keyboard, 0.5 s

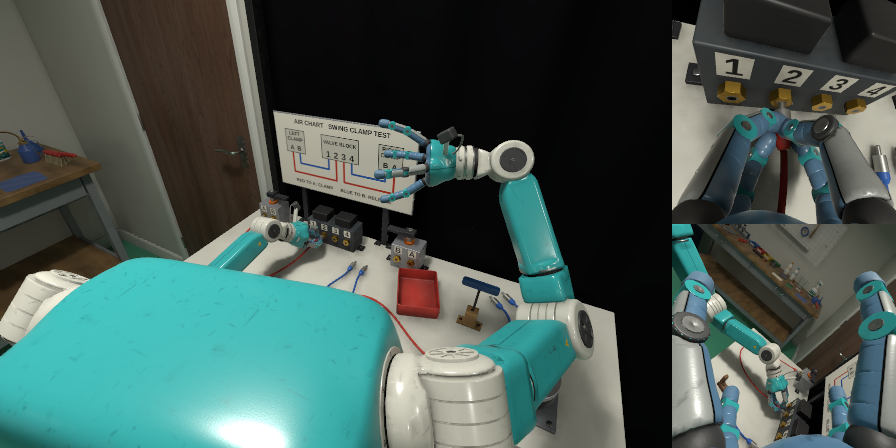R 84 269 608, -97 7 23, 23 14 96, 126, tips 0 -73 123, 72 0 123, 0 72 123, -72 0 123. L -86 666 926, 61 55 56, 62 -78 8, 4, tips 0 1 119, 6 0 122, 0 -16 121, -14 0 122. Base. Camera 719, -2 55 83, 100 4 0

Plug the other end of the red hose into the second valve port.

L> d7 r1 w10 x4 thumb 0 -8 -11 index -6 0 -18 middle 0 7 -16 ring 8 0 -17
